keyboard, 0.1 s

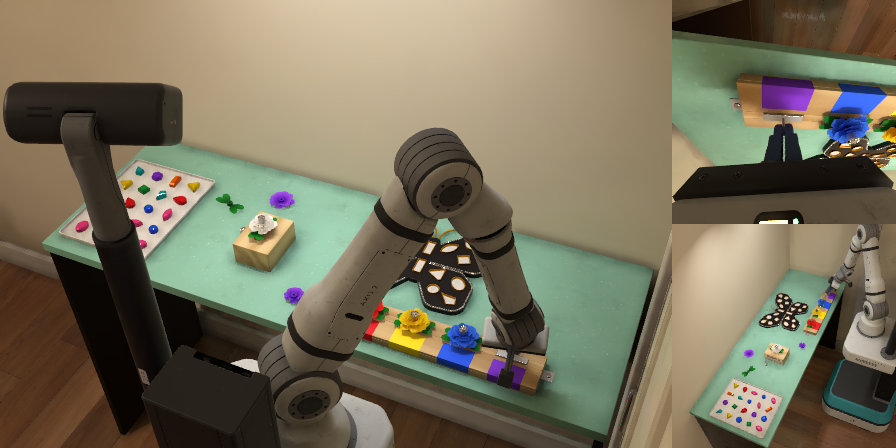R 270 1214 1007, 12 88 46, -97 1 25, 3. Base. Camera 1267, -4 66 75, 100 5 0

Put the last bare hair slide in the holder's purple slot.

> x3
